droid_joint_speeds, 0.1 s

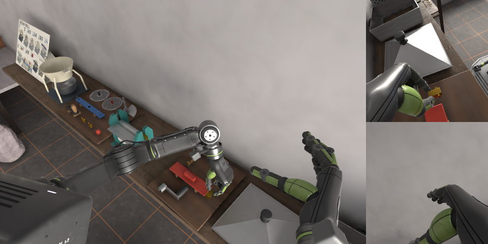R joints 59 45 -4 132 -117 75 -81, 435 -163 487, 38 90 -19, 91 -34 22, 96, tips 15 -12 123, 21 106 124, 4 106 125, -13 107 122, -28 104 102. L joints 65 12 -53 64 81 -94 -35, 506 29 69, -28 17 -95, -8 98 20, 0, tips 15 -36 123, 16 -59 125, 7 -44 65, -10 -41 57, -22 -41 52. Torso joints 372. Camera 116 -229 837, 52 51 -68, 68 -73 -3

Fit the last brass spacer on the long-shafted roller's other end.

[0.00, 0.00, 0.00, 0.00, 0.00, 0.00, 0.00, 0.00, 0.000, 0.000, 0.000, 0.000, 0.000, 0.000, 0.000, 0.000, 0.000, 0.000, 0.000, 0.000, 0.000, 0.000, 0.000, -0.01, 0.52, 0.27, 0.60, 0.07, -0.13, 0.66, 1.00, 0.000, 0.000, 0.000, 0.000, 0.000, 0.000, 0.000, 0.000, 0.000, 0.000, 0.000, 0.000, 0.000, 0.000, 0.000, 0.000]
